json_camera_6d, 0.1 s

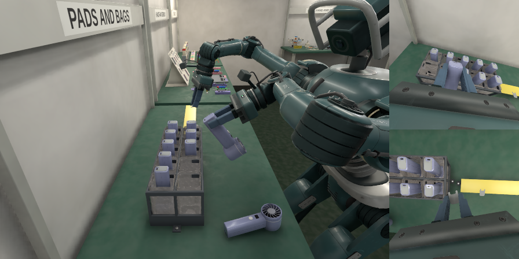R 1 -109 950, -27 89 37, -25 -44 87, 22. L 51 -24 667, -87 44 22, -1 -46 89, 29. Base. Camera 1351, -2 -89 -45
{"right": {"position": [0.001, -0.109, 0.950], "rotation": [-0.931, -0.142, -0.337, -0.247, -0.436, 0.866], "gripper": 0.022}, "left": {"position": [0.051, -0.024, 0.667], "rotation": [-0.496, -0.771, -0.400, -0.007, -0.457, 0.889], "gripper": 0.029}, "base": [0.000, 0.000, 0.000]}

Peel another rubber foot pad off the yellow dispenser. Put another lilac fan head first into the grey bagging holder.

{"right": {"position": [0.000, -0.096, 0.914], "rotation": [-0.922, -0.118, -0.369, -0.289, -0.426, 0.857], "gripper": 0.016}, "left": {"position": [0.040, -0.044, 0.650], "rotation": [-0.350, -0.831, -0.432, -0.006, -0.460, 0.888], "gripper": 0.020}, "base": [0.000, 0.000, 0.000]}
